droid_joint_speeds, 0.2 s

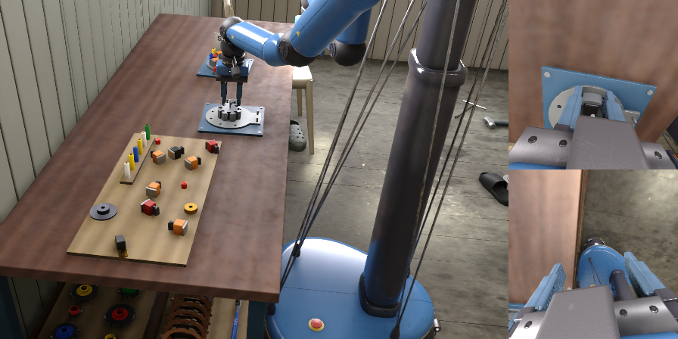R joints 71 -7 121 0 -114 0, 178 -494 107, 0 0 -100, -94 -33 0, 94. L joints -54 34 52 0 -86 -34, 403 -223 37, 0 1 -100, -100 -4 0, 34. Torso joints 718. Base. Camera 247 1275 783, 4 -83 -55, -100 -8 5

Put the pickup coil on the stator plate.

[0.00, 0.00, 0.00, 0.00, 0.00, 0.00, 0.00, 0.00, -0.01, 0.07, 0.00, -0.06, 0.00, 0.55, 0.000, 0.000, 0.000, 0.00]
